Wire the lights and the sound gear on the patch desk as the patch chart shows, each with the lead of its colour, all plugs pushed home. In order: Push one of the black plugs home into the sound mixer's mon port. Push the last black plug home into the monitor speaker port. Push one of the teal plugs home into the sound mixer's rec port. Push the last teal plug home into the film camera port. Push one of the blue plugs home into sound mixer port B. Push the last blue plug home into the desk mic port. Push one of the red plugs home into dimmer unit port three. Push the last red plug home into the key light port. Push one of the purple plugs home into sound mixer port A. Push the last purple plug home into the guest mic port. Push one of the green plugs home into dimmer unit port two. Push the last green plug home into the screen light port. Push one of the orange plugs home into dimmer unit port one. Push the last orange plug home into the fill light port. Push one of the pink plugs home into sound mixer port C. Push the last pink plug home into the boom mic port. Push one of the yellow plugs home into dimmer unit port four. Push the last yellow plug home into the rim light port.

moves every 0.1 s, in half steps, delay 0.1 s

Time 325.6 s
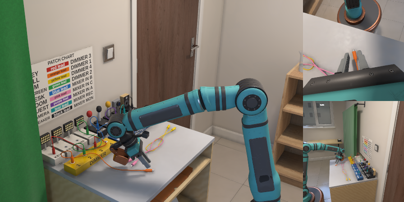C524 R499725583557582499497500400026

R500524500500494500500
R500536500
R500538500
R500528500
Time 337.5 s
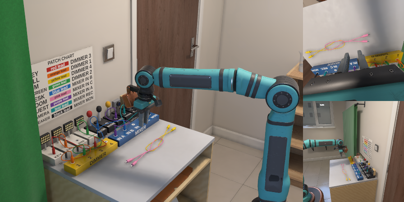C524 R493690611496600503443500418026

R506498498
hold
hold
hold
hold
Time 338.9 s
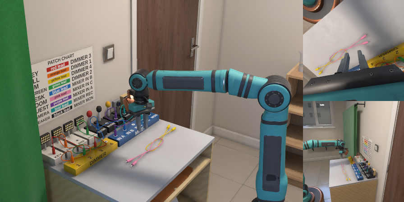C524 R490696609504600492416500447026

R485522490487548494500
R487522491487548495500
R486522492486548496500
R486522491486548497500
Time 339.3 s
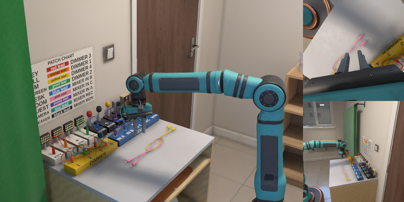C524 R488700608505599485405500468026

R484522491485548495500
R486522491484548496500
R485522492484548499500
R487522491486548501500
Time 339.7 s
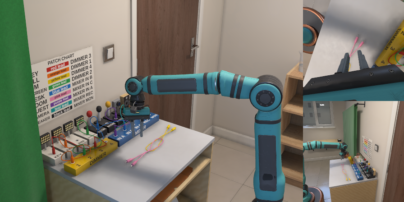C524 R485704606501597475400500498026

R486522492486548502500
R486520491486548503500
R485522492486548504500
R484522493487548504500
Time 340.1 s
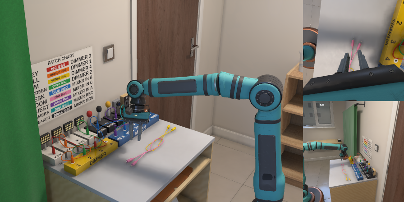C524 R482708605492595468403500524026

R486522493487548505500
R485522492485548507500
R486522493486548508500
R486524494486548509500
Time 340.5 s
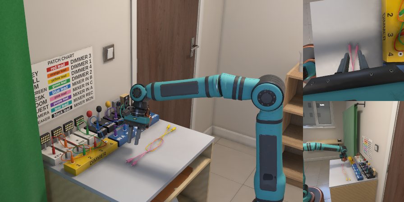C524 R479712603481591465413500549026

R487528493487546510500
R488538493488542510500
R491546494487534512500
R495550497489524512500
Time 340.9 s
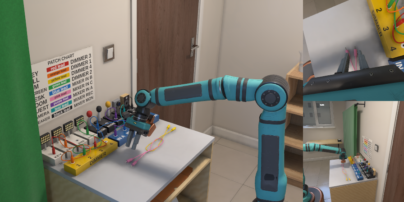C524 R477718603467588464427501568026

R499546499491512511500
R500532500494506508500
R500518500
hold
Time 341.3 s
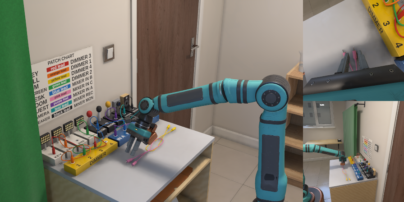C524 R476725602461584463431500573026

hold
R503498500
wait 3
R501510499500502500497
R500522500499504501500
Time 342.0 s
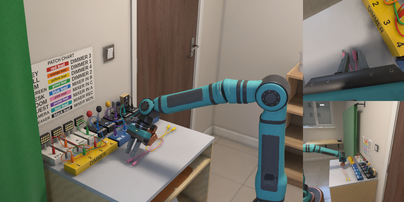C524 R476725602461584463431500573026

R500534500
R503536500
R503528500
R503518500
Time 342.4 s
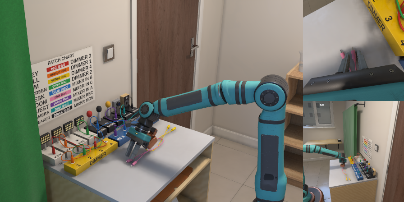C524 R476731602460584463433500574023

hold
hold
hold
hold
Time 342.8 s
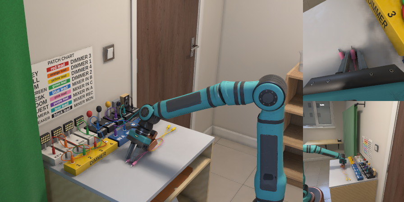C524 R476733603460584463433500574023

R503496500500500500477
hold
hold
R501498499
hold
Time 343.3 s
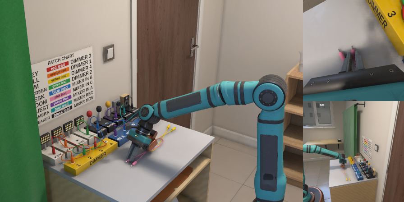C524 R476733603460584463433500574012

hold
hold
R503456503511498488500
R503420508520496478500
R504400520530488470500
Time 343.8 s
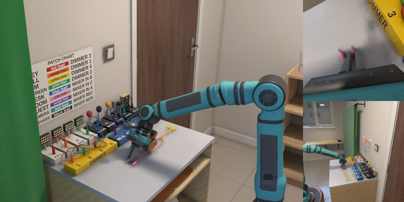C524 R476732603461584463433501574012

R504412534531482469500
R503440547532476472500
R503462557530470473500
R505478561529468476500
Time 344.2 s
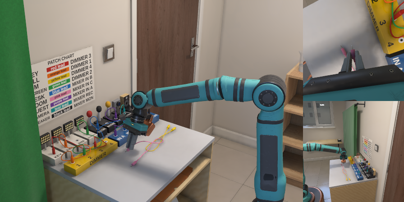C524 R476717608479595477425500567012

R505486564530466477500
R506490566532464480500
R505492565533464481500
R504492566534464483500
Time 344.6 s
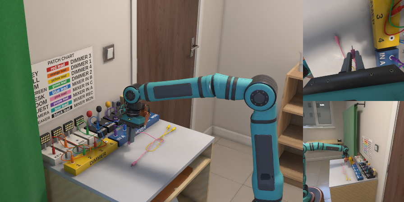C524 R477715618495599491414500551012

R503492567532464484500
R504492567533464486500
R504492568534464487500
R505492569537464490500
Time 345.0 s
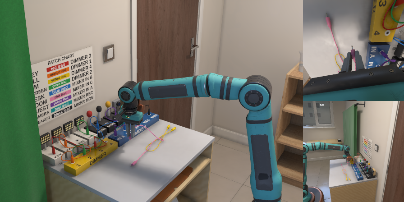C524 R477714629503600509406500533012

R505492568537464492500
R506492567538464494500
R504490567536464496500
R505490568536464498500
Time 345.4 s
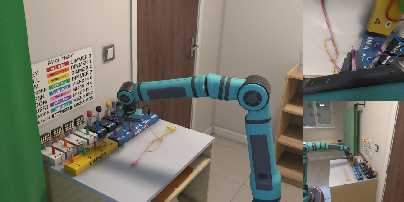C524 R477713640504596529401500514012

R504490568538464500500
R504490568538464502500
R503490568538464503500
R504492568536464505500
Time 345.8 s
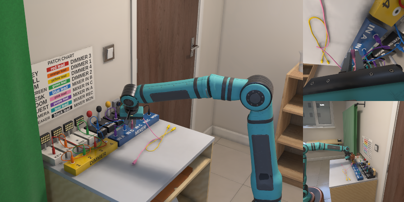C524 R478712651497588548400500494012

R502492568538464507500
R503492567537464509500
R504490566537464511500
R505492567536464513500
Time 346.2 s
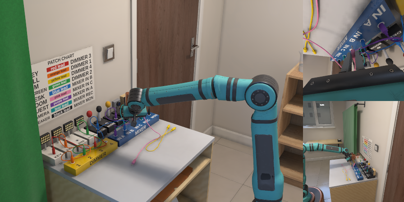C524 R478711662484576562403500475012

R503494568533466514500
R503500560531468515500
R503510553527472513500
R503522537519478511500
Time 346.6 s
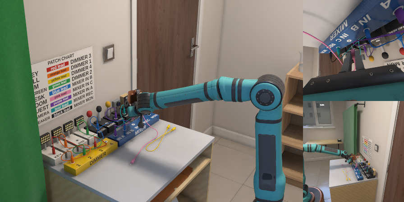C524 R478711673467563571410500457012

R502532523513484506500
R503528511
R503520504
hold
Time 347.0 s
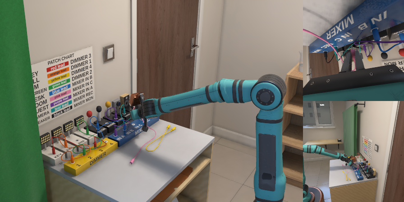C524 R478715677459556572414500450012

R503502499
hold
hold
hold
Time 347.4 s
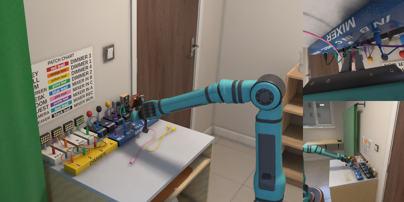C524 R478716677458556572414500450012

R503498499
hold
R503504499501500503500
R503510499502500504500
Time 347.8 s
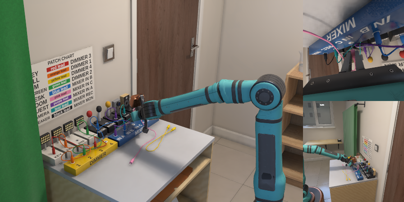C524 R478716677458556572414500450012

R503512499
R503510499
R503508499502500501500
R503508499
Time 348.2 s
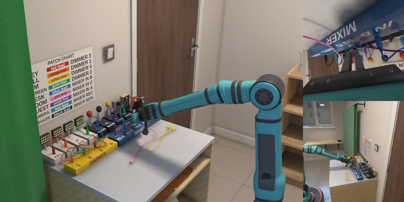C524 R478719677458555572414500450012

R503506499
hold
hold
hold
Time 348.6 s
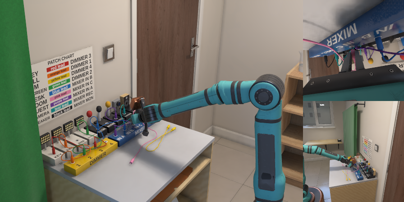C524 R478719677457554573414500450012

R503512499
R502522501
R502528501
R502528501
R502526501
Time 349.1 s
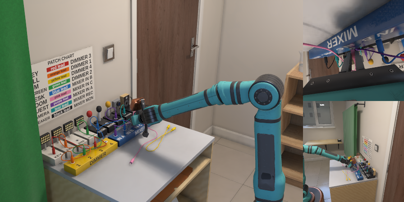C524 R478721677457553573414500450012

hold
hold
R502516501
hold
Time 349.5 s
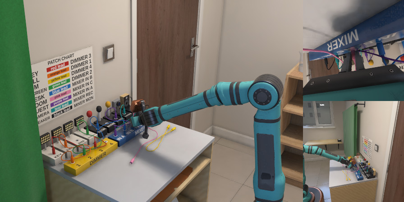C524 R478723677457553573414500450012

hold
hold
R502504501
R502498501
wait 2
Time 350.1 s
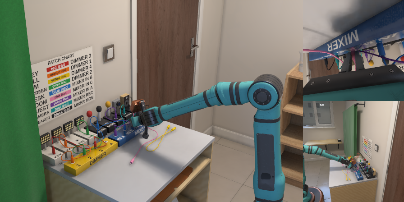C524 R478723677457554573414500450012

hold
hold
R503498499500500500514
hold
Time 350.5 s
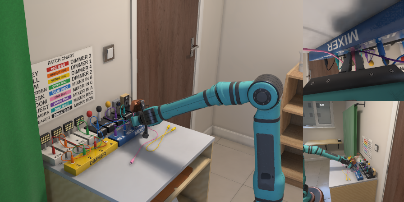C524 R478723677457554573414500450015

R503498499
hold
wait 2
R512480484
R518458469498500499500
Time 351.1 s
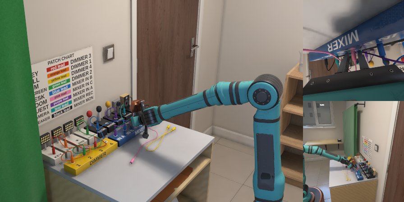C524 R478723677458554573414500450026

R525424457491500495500
R524400454483498490500
R519398439474494485500
R513412417467488481500
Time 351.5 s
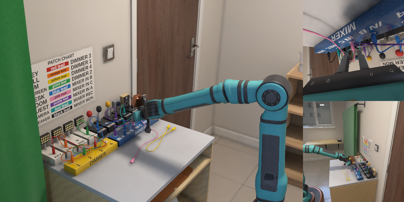C524 R482710670460561568414500449026

R509432394462482478500
R506448379462478474500
R507458374462478473500
R507464369463476472500
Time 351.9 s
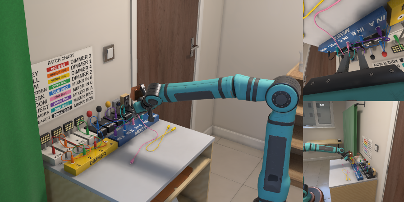C524 R483701655462576553419500442026

R509466370464478471500
R510466371465476470500
R510466370466478469500
R511468370466478469500
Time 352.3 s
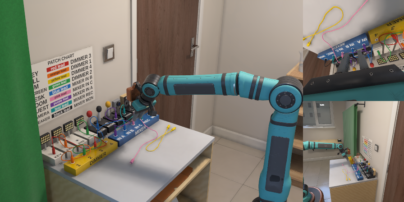C524 R484695632471591531428500431026

R510466371467478468500
R511466374468478467500
R510468384473480468500
R510474399478482472500
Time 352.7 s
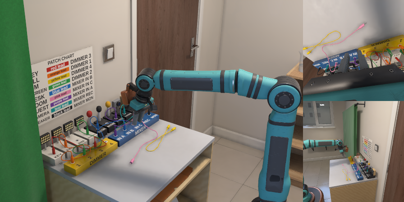C524 R485690611485598512437500423026

R507478420483486476500
R507484441487490483500
R505490464492494489500
R505494479495496494500
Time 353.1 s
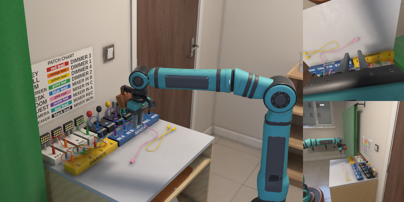C524 R486687600495600503442500418026

hold
R502498496499500498500
hold
hold
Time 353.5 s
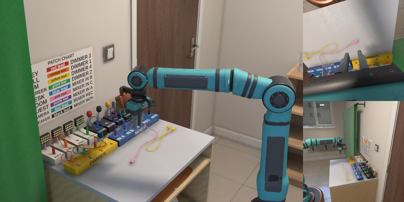C524 R486687599497600502443500418026

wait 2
R502508499497514495500
R500520500490528490500
R496532501487540485500
R494536502485544484500
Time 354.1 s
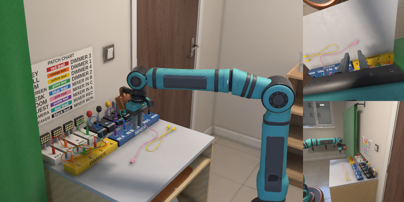C524 R486688599499600501438500421026

R496536501484544485500
R497536500483544486500
R497536500482544487500
R497536500483544489500
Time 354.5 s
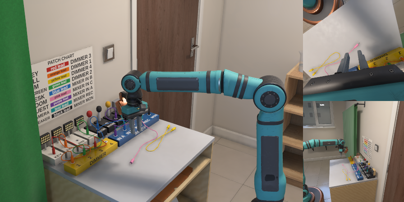C524 R484695599507599489419500441026

R494536501482544490500
R496536502482544492500
R495534502479544492500
R495536502479546493500
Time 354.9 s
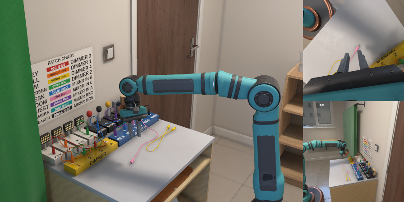C524 R483701599509597478407500463026

R495536502479546494500
R495536503478546496500
R495536503478544497500
R493536503478544499500
